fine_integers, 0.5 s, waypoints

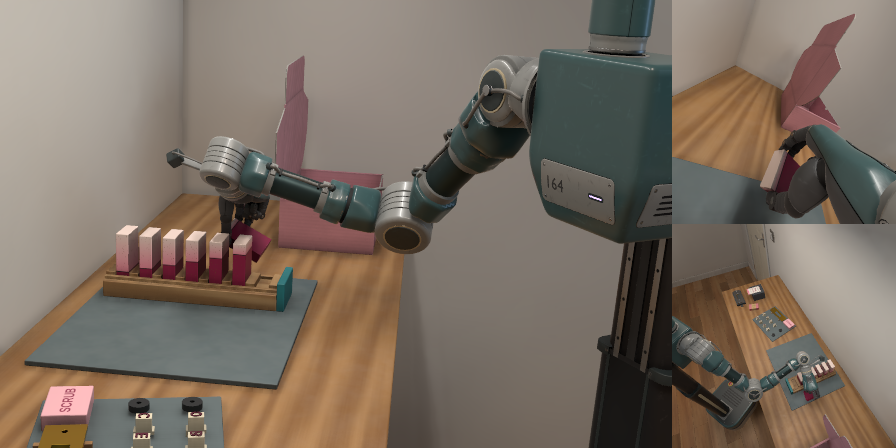R 298 -680 103, -5 -26 -96, -69 -68 23, 52, tips 15 12 124, 24 78 125, 6 79 125, -10 43 56, -22 42 51. Base. Camera 877 853 592, -44 -85 -28, -89 45 5
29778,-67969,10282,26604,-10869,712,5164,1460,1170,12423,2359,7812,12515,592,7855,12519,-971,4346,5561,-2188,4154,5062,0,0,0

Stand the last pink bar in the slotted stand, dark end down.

26644,-65290,15282,22452,-8640,6602,3697,1542,3567,12025,2264,6589,12327,610,6508,12130,-981,4369,5546,-2137,4115,5144,-9,-5,-4
